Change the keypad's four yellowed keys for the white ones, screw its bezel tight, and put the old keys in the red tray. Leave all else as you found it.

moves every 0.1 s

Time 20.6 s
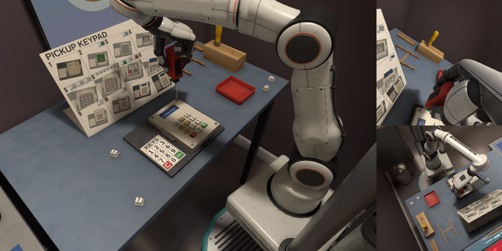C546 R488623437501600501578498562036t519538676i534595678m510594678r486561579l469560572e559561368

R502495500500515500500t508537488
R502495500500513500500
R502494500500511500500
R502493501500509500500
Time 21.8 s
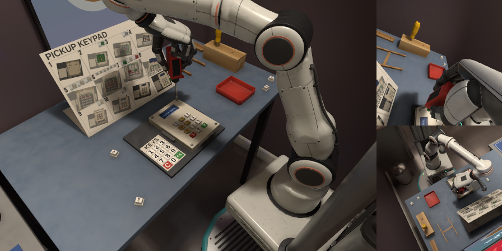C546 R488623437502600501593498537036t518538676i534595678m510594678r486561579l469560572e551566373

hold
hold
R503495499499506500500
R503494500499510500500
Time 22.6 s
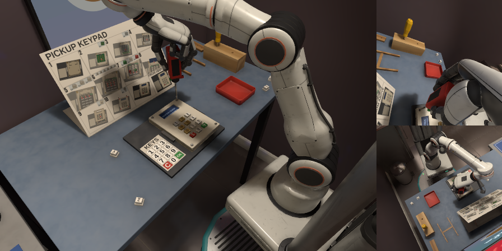C546 R488623438502600501596497528036t517538676i534594678m510595678r486561579l469560572e548568375

hold
R504495499499505500500
R504502500499509501500
R503504500500507501500
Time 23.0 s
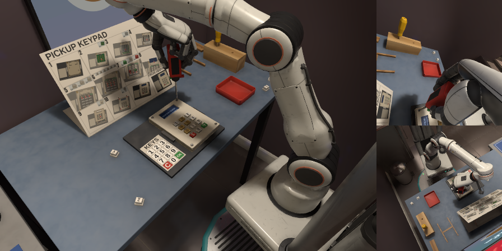C546 R488622438501600501598499520036t519537676i534595678m509594677r486561579l469560572e547568376

hold
R502499499
Rt505537487m499483493
hold
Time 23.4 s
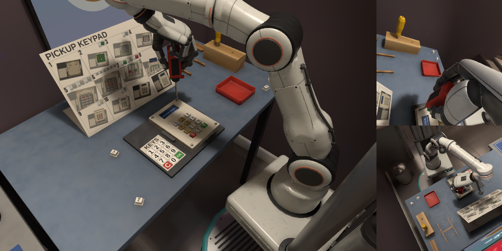C546 R488622438501600501598499520036t519538676i534595678m509594678r486561579l469560572e547568377

hold
hold
hold
R501498500500498500500
R501497500500496500500
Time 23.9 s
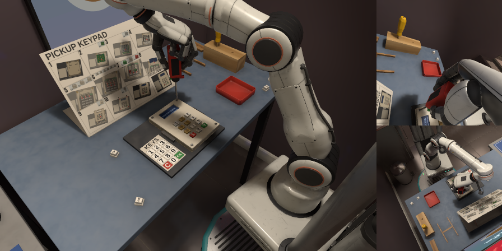C546 R488622438501600501598498521036t519538676i534595678m509594678r486561579l469560572e547568377

R502496499500495500500t504537487
R502495499500494501500
R502494500500492501500
R502493500500490500500
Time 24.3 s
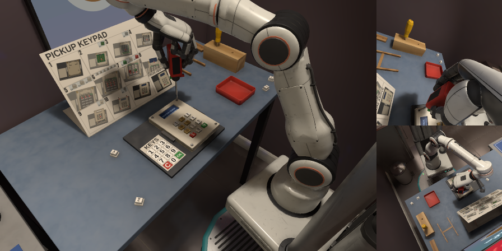C546 R488621438501600501595499532036t518538676i534595678m509594678r486561579l469560572e549567375

R502491500500489500500
R501491499500488500500
R501493499501492501500
hold
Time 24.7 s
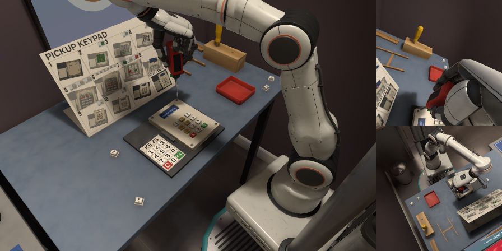C546 R488618437501600501590499545036t518538676i534595678m509594678r486561579l469560572e553564372

R502498500500500500500
hold
hold
R506492504
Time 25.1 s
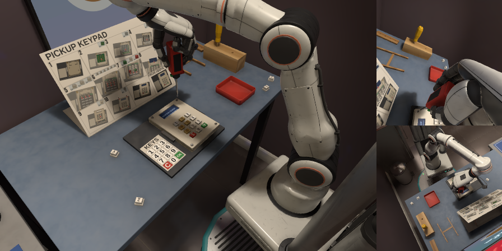C546 R488618438501600501590498545036t518538676i534595678m509594678r486561579l469560572e553564372

R511487511500499500500
R520485521500498501500
R527486530500497501500
R534487538500495500500
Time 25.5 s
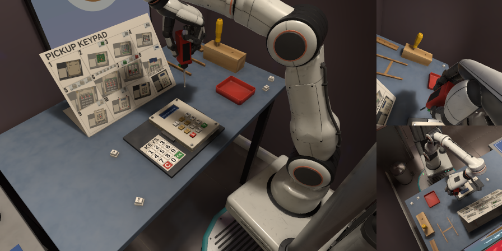C546 R497613448501600501588499548036t518538676i534595678m509594678r486561579l469560572e556563373

R540487545501494500500
R543487547501493501500
R543488548501492501500
R543489548501491500500
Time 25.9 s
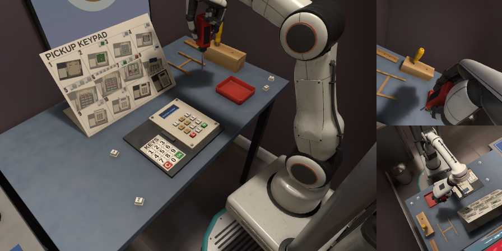C546 R515608469500600499582500558036t518538676i534595678m509594678r486561579l469560572e564561376

R542491548502491500500
R542491548502492500500
R543492549502493500500
R543494549502493500500
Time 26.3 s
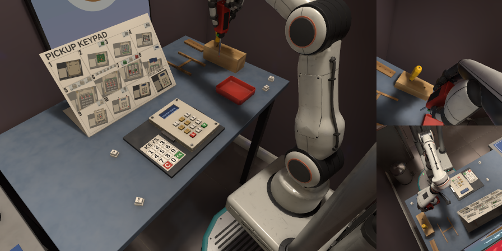C546 R532606491500600499574501567036t518538676i534595678m509594678r486561579l469560572e569562381

R541496547503493500500t504537487
R536498541503495500500
R530501534502497500500
R520506523502498500500
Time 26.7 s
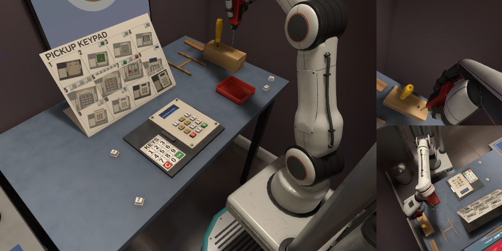C546 R547607508500600499569501572035t517538676i534595678m509595678r486561579l469560572e571564389

R512509512
R504507503
R501502500
hold
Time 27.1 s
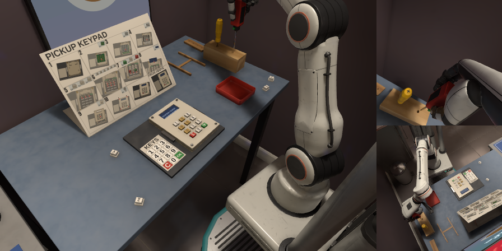C546 R548610510500600501569500573035t517538676i534595678m509595678r486561579l469560572e572564390

R500499499501500500500
hold
hold
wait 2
R500498498
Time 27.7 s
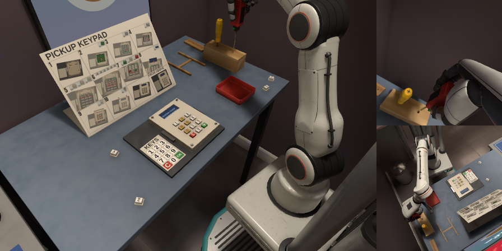C546 R548610510500600501569499573035t517538676i534595678m509595678r486561579l469560572e572564389

hold
R500498498
hold
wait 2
R500502499500501501500
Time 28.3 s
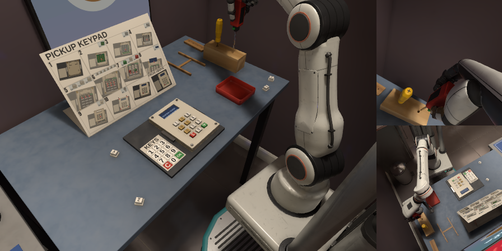C546 R548610510500600501569499573035t517538676i534595678m509595678r486561579l469560572e572564389

R500505499500502501500
R500506499500502501500
R500506499
R501506499
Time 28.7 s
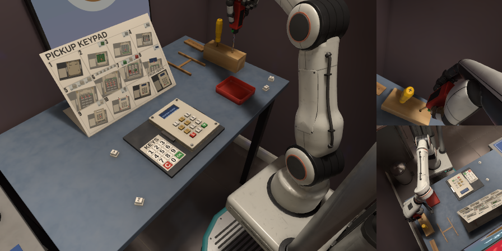C546 R547613510498600501570500571035t517538676i534595678m509595678r486561579l469560572e572564389

R501505499
R501502498
R500500498
hold
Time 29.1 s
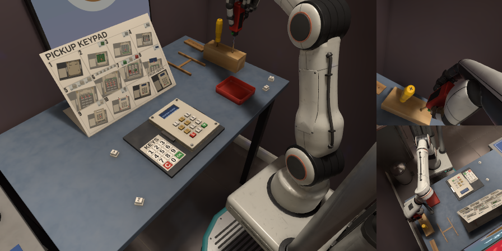C546 R548615510498600501570500571035t517538676i534595678m509595678r486561579l469560572e572564388

hold
R501508499
R501519499
R501524499
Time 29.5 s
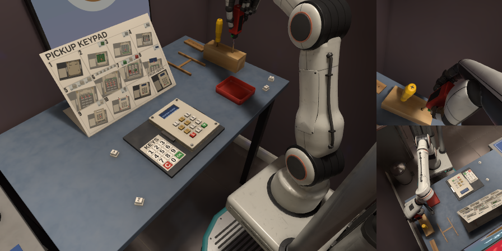C546 R548619510498600501570500571035t517538676i534595678m509595678r486561579l469560572e572563388

R500522499
R501517498
R501512498t503528492i498486496m499487496
R500505499t501510498i499495499m500495499
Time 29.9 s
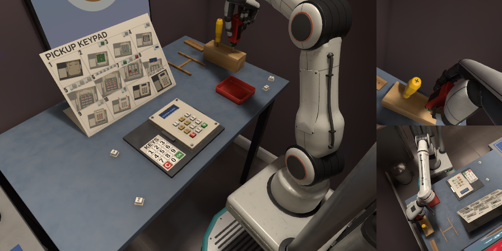C546 R548628510498600501570500571036t517538676i534595678m509595678r486561579l469560572e573563388

R500500499t500499500i500501500m500501500
Rt500499500i500501500
Rt500499500i500502500m500502500
Rt500499500i500502500m500502500
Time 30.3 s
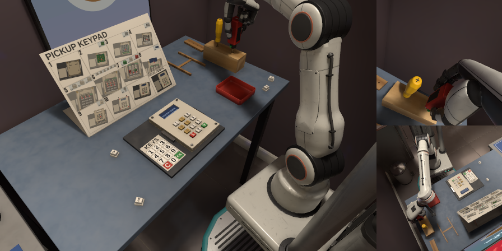C546 R547628510498600501570500571041t517535676i534597678m509597678r486561579l469560572e573563388

Rt501495500i500506500m500505500r500499502l500499502
Rt503490500i500510500m500510500r500500505l500500504
Rt503492500i500508500m500508500r500499506l500498505
Rt503496500r500495507l501497508
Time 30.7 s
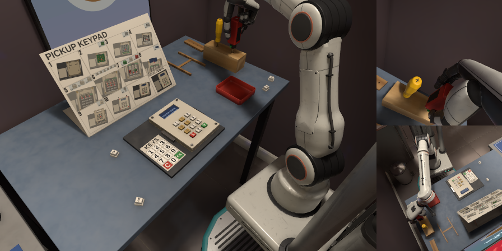C546 R547628510498600501570500571058t519527676i534606678m509606678r486561584l468559576e573563388

Rr500496506
Rr500498507l501499503
Rt501500500l501500502
Rr500500503l501500502
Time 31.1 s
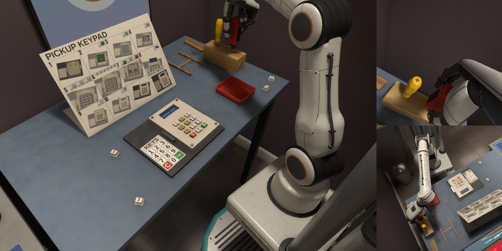C546 R548628510498600501570500571059t521526676i534607678m509607678r486557592l469556582e573563388

Rr500500502
Rl500499502
hold
Rt500501500i499499500
R501497499500499502500
R502495499501498504500
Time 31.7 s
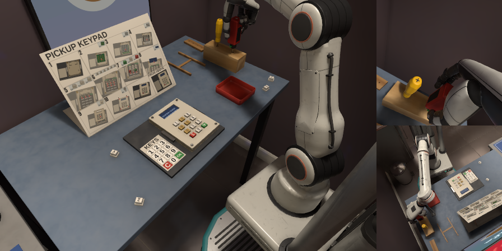C546 R547628510497600501570501572059t521527676i533606678m509607678r486557594l469555585e573563388

R503495498502499508500
R503497498504501512500
R504499498505503515500m500499500
R505502497506503516500
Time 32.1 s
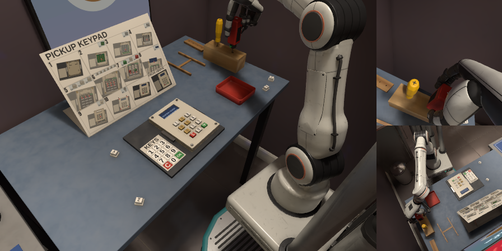C546 R548627510482598506569509571058t521527676i533606678m509607678r486557594l469555585e577560382

R507507496506503516500
R508512495506503516500
R508515495506503516500
R509516495506503516500
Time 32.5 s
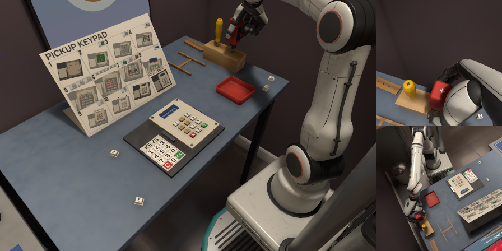C546 R549632509459590514569520570058t521527676i533606678m509606678r486557594l469555585e583558374

R508517495505503515500
R508517495505503514500
R507514495504502512500
R506511496503502509500
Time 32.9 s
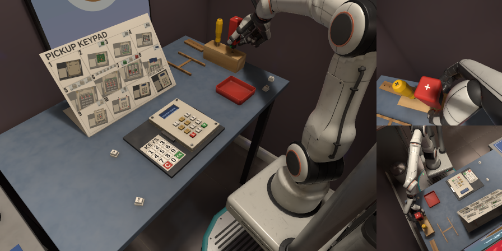C546 R551639508442579521565530570058t521527676i533606678m509606678r486557594l469555585e586556368

R504506498502501505500
hold
hold
Rt500502500i500497500m500497500
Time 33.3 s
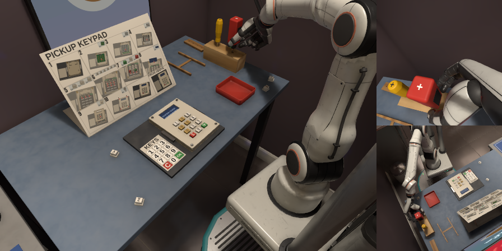C546 R552640507439575523564531570058t521527676i533606678m509606678r486557594l469555585e586556367

Rt500508500i500491500m500491500
Rt500511500i500489500m500489500
Rt500501500i500499500m500500499r500500499l501500499
Rt501503499i500499499m500503499r500501497l501501497
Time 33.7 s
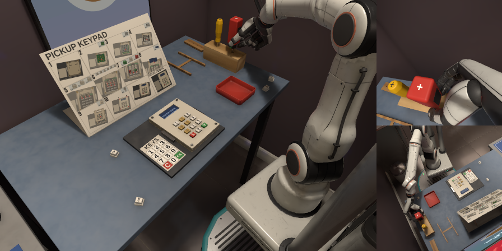C546 R552640507439576523565531570046t521531677i534601679m509597678r486557594l470555585e586556367

R500500499t501507498i499498498m499502498r500500496l501501496
Rm499499499r500500496l501501496
Rt501509499i499493499m500496500r500500496l501501496
Rt501507499r500500496
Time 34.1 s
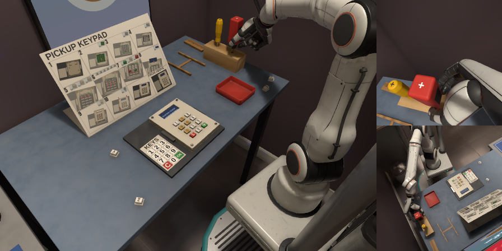C546 R552640507439576523565531570046t521533676i533603678m509599677r486557589l470557580e586556367

Rr500500496l500501497
Rt500507499i500497500m500497500r499501496l500500497
Rt500505500m500498500r500500497l500500498
Rt500501500i500499500m500500499r500500501l500500501
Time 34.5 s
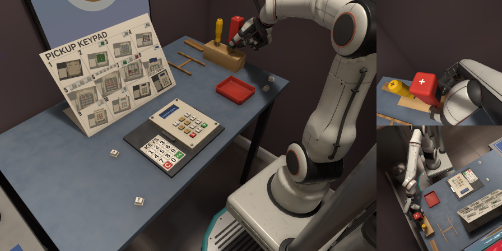C546 R552640507439576523565531570038t522536676i533597678m509595677r486557584l470557576e586556367

Rt500499500i500501500m500502500r500500503
Rt500498500i500502500m500504501l501500502
Rt500498500i500503500m500504501r500500501
Rt500498500i500503500m500504500
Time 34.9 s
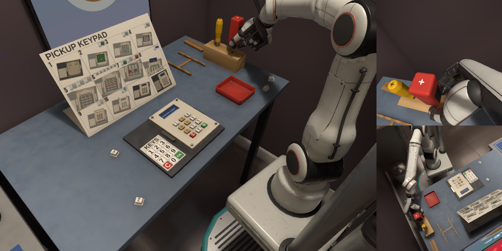C546 R552640507439576523565531570043t521534676i533599678m509598677r486557587l470557578e586556367

Rt500494500i500506500m500507500r500500501l500499501
Rt500493500i500507500m500508500r500500503l500499503
Rt500493500l500498504
Ri500503500r500500503
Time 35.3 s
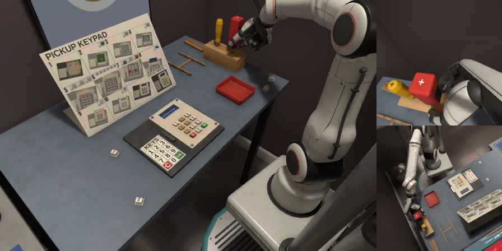C546 R552640507439576523565531570058t521527676i533606678m509607677r487557590l470556581e586556367

Rr499500503l500500503
Rr499500503l500500502
R500498499500500499500i500501500l500500502
R498494500499500496500
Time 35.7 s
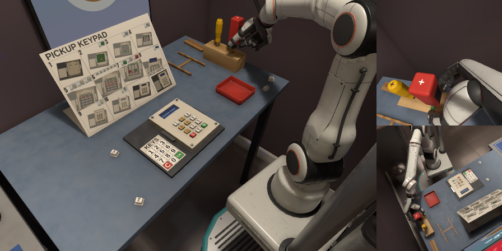C546 R552640507439576523565531570061t521525676i533607678m509607677r486557593l469555584e586556367

R496489501498499493500m500501500r500500501
R495486502496498490500l501500500
R495483502495498487500
R494481503495498485500
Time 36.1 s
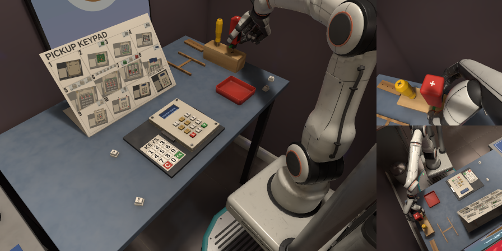C546 R551635508450585518568525569062t521525676i533608678m509608677r486557594l470555585e584557370

R493481503495497485500
R494484502495497484500
R494486502494497484500
R494489502494497484500
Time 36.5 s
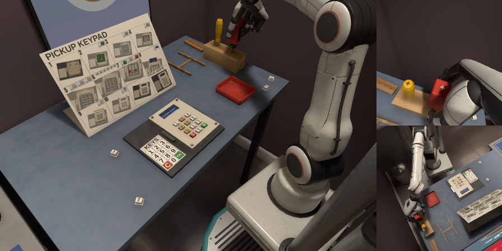C546 R549628508471595510570514570062t521525676i533608678m509608677r486557594l470555584e580559377

R495493502494497484500
R496498501495497485500
R497501500495497487500
R499503499496498489500
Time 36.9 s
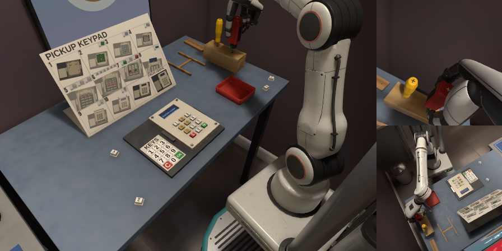C546 R549627509493600502569503572062t521525676i533608678m509608677r486557594l470555584e575562385

R500503499497498493500
R500502499499499496500
hold
R500500499500500500500
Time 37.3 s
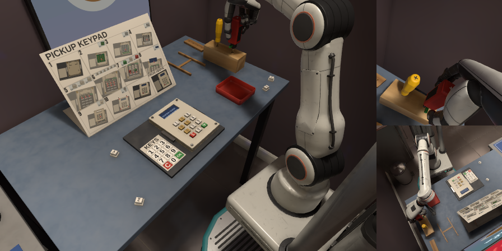C546 R549628509501600500568500573062t521525676i533608678m509608677r486557594l470555584e573563387

Rt500502500i500498500m500498500
Rt500507500i500492500m500492500
Rt500511500i500489500m500489500
Rt500510500i500489500m500489500
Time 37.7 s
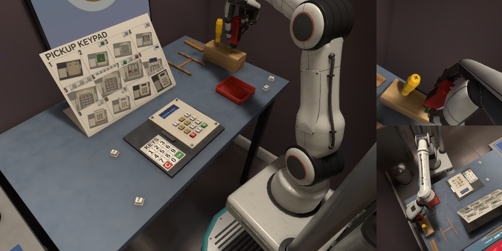C546 R549628509500600500568500573048t521532676i533601678m509602677r486557594l470555584e573563387

Rt500509500i500489500m500501500
Rt500508500i500490500
Rt501509498i500496499m500494498r500501498l500500499
Rt503524493i498489496m499484496r500500496l501500496
